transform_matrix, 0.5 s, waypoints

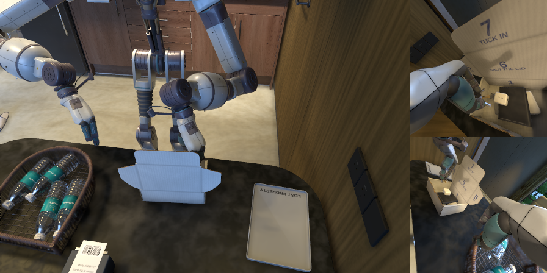R 545 -123 176, 14 9 -99, 80 58 17, 11, tips 21 36 153, 23 80 155, 8 54 93. L 596 246 136, 0 1 -100, -78 -63 0, 12, tips 21 -36 154, 23 -80 155, 9 -55 79. Base. Camera 1261 336 910, -72 -5 -70, -7 100 0
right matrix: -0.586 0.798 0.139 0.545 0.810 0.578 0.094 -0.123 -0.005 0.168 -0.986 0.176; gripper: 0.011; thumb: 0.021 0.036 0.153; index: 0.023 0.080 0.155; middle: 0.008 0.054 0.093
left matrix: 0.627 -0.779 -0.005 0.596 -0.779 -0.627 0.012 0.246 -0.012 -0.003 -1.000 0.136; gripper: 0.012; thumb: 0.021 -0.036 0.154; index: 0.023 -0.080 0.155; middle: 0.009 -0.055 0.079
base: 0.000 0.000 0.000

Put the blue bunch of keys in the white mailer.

right matrix: -0.586 0.798 0.140 0.546 0.810 0.578 0.094 -0.123 -0.006 0.169 -0.986 0.177; index: 0.023 0.081 0.155
left matrix: 0.518 -0.855 -0.008 0.612 -0.855 -0.518 0.000 0.152 -0.004 0.007 -1.000 0.102; gripper: 0.001; thumb: 0.023 -0.052 0.150; index: 0.025 -0.065 0.151; middle: 0.009 -0.056 0.079
